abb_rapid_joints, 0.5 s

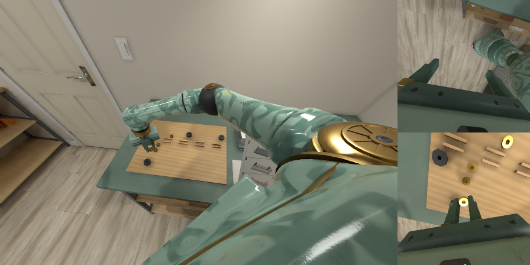R joints 79 14 -99 65 107 -87 93, 529 -82 936, 1 0 -100, -25 -97 0, 20. L joints 106 68 -84 127 148 -125 60, 345 290 1196, 0 0 -100, -70 -72 0, 110. Torso joints 430. Base. Head -37 49. Camera 101 -47 1464, 53 -40 -75, -60 -80 0
T_ROB_R: MoveAbsJ [79.1,13.7,-98.5,65.3,106.9,-86.9,93.5], vmax, fine, tool0;
T_ROB_R: g_MoveTo 20.3;
T_ROB_L: MoveAbsJ [105.8,68.4,-84.4,126.9,148.5,-125.5,59.9], vmax, fine, tool0;
T_ROB_L: g_MoveTo 110.0;
Set_torso [429.8];
Set_base [0.0,0.0,0.0];
Set_head [-37.1,48.6];

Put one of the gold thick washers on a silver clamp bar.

T_ROB_R: MoveAbsJ [89.4,32.8,-100.7,90.5,113.8,-91.9,121.4], vmax, fine, tool0;
T_ROB_R: g_MoveTo 0.3;
Set_base [-0.1,0.0,0.0];
